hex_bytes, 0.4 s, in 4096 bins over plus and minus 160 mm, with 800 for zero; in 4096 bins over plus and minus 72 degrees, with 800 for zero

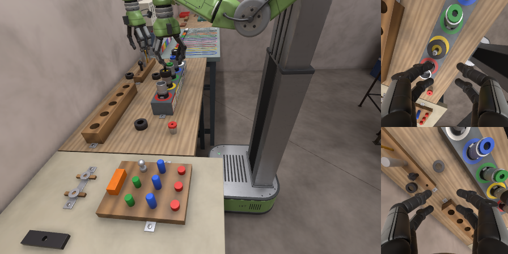R -254 252 923, -1 100 0, 71 0 -70, 48, tips 18 -32 147, 18 32 147, -18 31 147, -18 -32 147. L -95 256 723, 0 100 0, 94 0 35, 45, tips 19 31 147, 18 -30 146, -18 -31 146, -18 31 147. Base. Camera 1304, -5 64 77, 100 7 0

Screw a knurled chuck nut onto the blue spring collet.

6D7535AB18357CBA459EB80080080080080080080080080080080080097C71E96D7FD7F9817A3F800800800800800800800800800800800800800800800
